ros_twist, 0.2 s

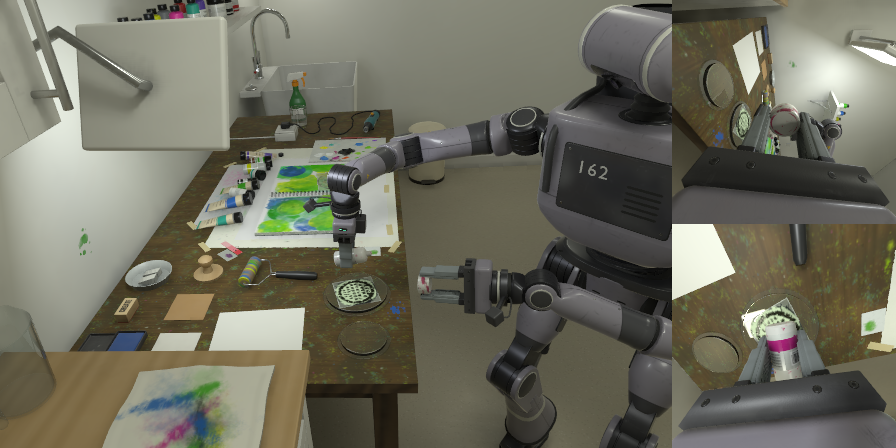R 475 -441 864, 2 -2 -100, -76 -65 -1, 37. L 493 -181 933, 52 -85 -9, -13 -17 98, 38. Camera 1115 326 1547, -54 -67 -51, -75 66 -8

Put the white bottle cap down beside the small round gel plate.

right_twist: {linear: {x: -0.086, y: -0.218, z: -0.008}, angular: {x: -0.24, y: -0.17, z: 0.06}}
right_gripper: {position: 0.033}
left_twist: {linear: {x: 0.000, y: -0.001, z: 0.020}, angular: {x: -0.20, y: -0.44, z: -0.15}}
left_gripper: {position: 0.035}
